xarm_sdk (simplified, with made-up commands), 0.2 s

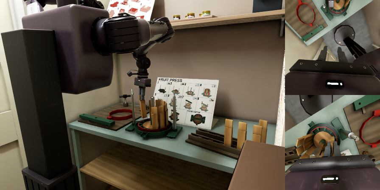R 523 24 195, -12 4 -99, 38 92 0, 8. L 332 138 479, 0 0 -100, -63 -78 0, 34. Base. Camera -443 -628 495, 81 54 -23, 54 -84 -5
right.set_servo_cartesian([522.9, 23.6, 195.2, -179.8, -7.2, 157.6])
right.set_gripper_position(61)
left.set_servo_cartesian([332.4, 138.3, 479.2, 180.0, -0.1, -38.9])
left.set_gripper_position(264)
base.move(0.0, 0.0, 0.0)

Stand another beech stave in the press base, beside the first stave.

right.set_servo_cartesian([541.7, 27.8, 181.5, -180.1, -4.1, 156.1])
right.set_gripper_position(0)
left.set_servo_cartesian([332.2, 138.1, 479.3, 180.0, -0.1, -38.9])
base.move(-0.1, 0.1, 0.0)
